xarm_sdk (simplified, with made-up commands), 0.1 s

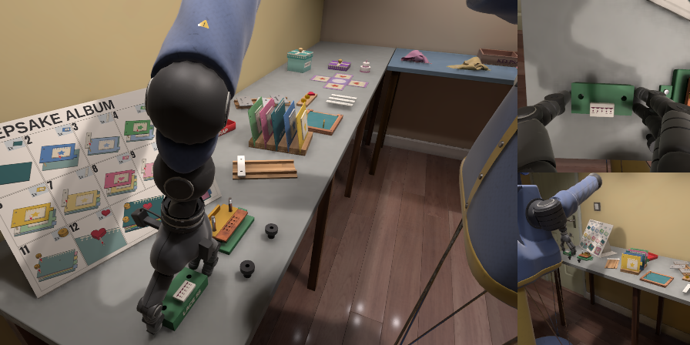R 581 272 28, 17 -1 -99, 0 -100 1, 110, tips 0 -67 176, 15 65 178, -15 65 178. Base. Camera 303 552 509, 36 -77 -54, -90 -43 1
arm.set_servo_cartesian([580.9, 272.3, 27.8, 179.7, -9.8, 0.1])
arm.set_gripper_position(612)
arm.move_thumb(0.0, -67.5, 176.4)
arm.move_index(15.2, 64.7, 178.2)
arm.move_middle(-15.2, 64.6, 178.3)
base.move(0.0, 0.0, 0.0)

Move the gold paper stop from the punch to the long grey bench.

arm.set_servo_cartesian([580.9, 272.3, 31.7, 179.7, -9.8, 0.1])
arm.set_gripper_position(611)
arm.move_thumb(0.0, -66.8, 176.4)
arm.move_index(15.2, 64.8, 178.1)
arm.move_middle(-15.2, 65.1, 178.2)
